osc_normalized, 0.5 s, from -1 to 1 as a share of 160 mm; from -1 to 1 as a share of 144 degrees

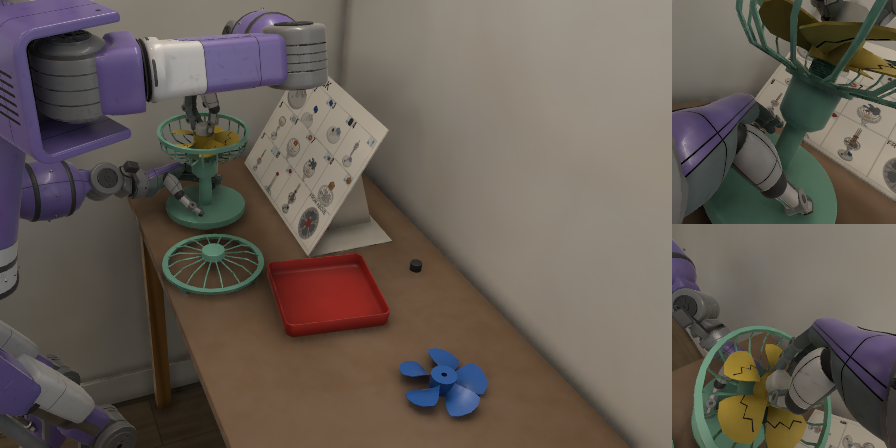R 460 55 205, 0 -1 -100, -4 100 -1, 23, tips 16 26 124, 24 64 125, 6 64 125, -10 43 56. L 462 51 41, 51 -71 -49, -85 -48 -20, 96, tips 18 8 123, 21 -106 124, 4 -106 125, -14 -107 121. Base. Camera -382 -994 822, 66 53 -53, 66 -75 7

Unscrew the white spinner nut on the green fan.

[-0.002, -0.010, 0.001, 0.001, 0.001, 0.378, 0.83, -0.001, 0.011, -0.006, -0.002, -0.002, -0.001, 0.004, -0.003, -0.001, 0.000, 0.000, 0.000, 0.000, 0.000, 0.000, 0.000, 0.000, 0.000, -1.00, 0.000, 0.000, 0.000, 0.000, 0.000, 0.000, 0.000, 0.000, 0.000, 0.008, -0.003, 0.003, 0.000, 0.000, 0.000]
